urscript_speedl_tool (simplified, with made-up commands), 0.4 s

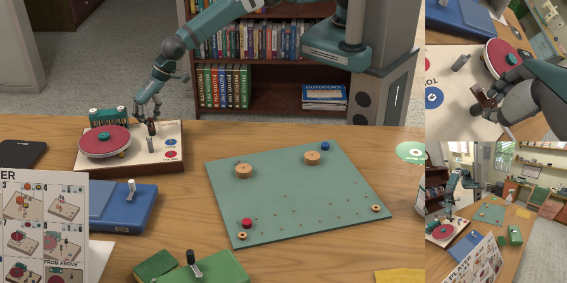R -252 817 1326, -2 100 5, -86 1 -51, 18, tips 15 30 125, 24 62 125, 7 64 125. Base. Camera 924, -4 57 82, 100 6 0

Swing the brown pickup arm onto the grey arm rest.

speedl(in_tool([-0.001, -0.002, -0.014, 0.00, 0.00, 0.00]), a=5)
rq_move(196)
set_thumb([0.000, 0.000, 0.000])
set_index([0.000, 0.000, 0.000])
set_middle([0.000, -0.003, 0.000])
set_base([0.000, 0.000, 0.000])
